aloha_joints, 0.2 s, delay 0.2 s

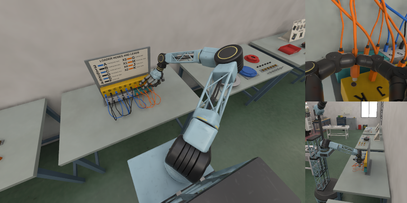R joints 60 67 64 94 -39 58 -82, 731 -142 154, -1 41 -91, -3 91 41, 0, tips 0 -13 158, 30 106 171, 0 9 160, -30 107 170. Torso joints 620. Base. Camera 9 172 915, 57 -25 -78, -41 -91 0
[1.047, 1.167, 1.118, 1.637, -0.689, 1.015, -1.432, 0.00, 0.000, -0.013, 0.158, 0.030, 0.106, 0.171, 0.000, 0.009, 0.160, -0.030, 0.107, 0.170, 0.620, 0.000, 0.000, 0.000]

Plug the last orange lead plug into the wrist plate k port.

[1.042, 1.190, 1.124, 1.605, -0.678, 1.043, -1.465, 0.00, 0.000, -0.004, 0.153, 0.030, 0.096, 0.175, 0.000, -0.006, 0.151, -0.030, 0.098, 0.175, 0.620, 0.000, 0.000, -0.001]
